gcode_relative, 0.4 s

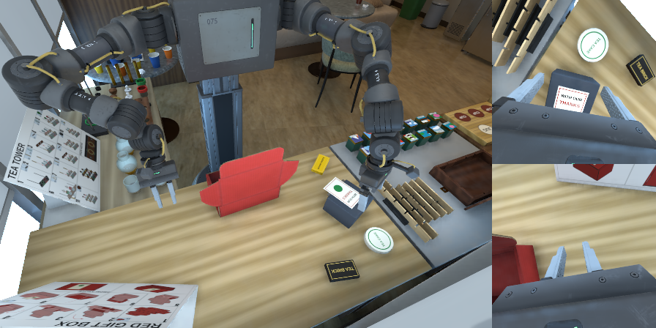R 508 -342 125, 47 1 -88, 3 -100 0, 32. L 703 274 126, 18 8 -98, 43 -90 1, 109. Base. Camera 1001 -259 787, -63 23 -74, 34 94 1

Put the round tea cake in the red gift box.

T1 G91 G1 X0.9 Y0.1 Z-0.4
T2 G91 G1 X0.8 Y-0.1 Z-0.5
M100 (base) 78.6 0.2 0.6
